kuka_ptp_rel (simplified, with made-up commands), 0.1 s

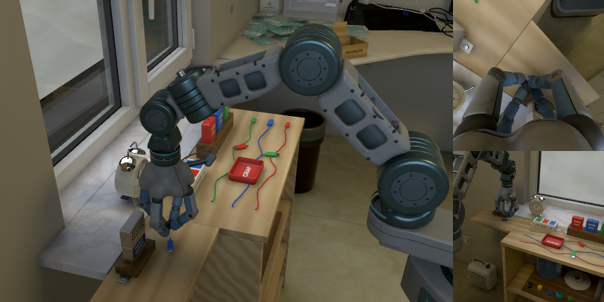R joints 56 -15 38 85 0 57 -84, 490 -435 49, 1 0 -100, 73 68 0, 25, tips 0 -22 156, 12 0 152, 0 22 157, -17 0 154. Torso joints 509. Camera 767 321 694, -41 -76 -50, -88 47 1

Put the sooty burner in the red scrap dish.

PTP_REL {A1 0.02, A2 0.59, A3 -1.20, A4 -0.12, A5 -0.02, A6 1.34, A7 1.90}
GRIP(9.7)
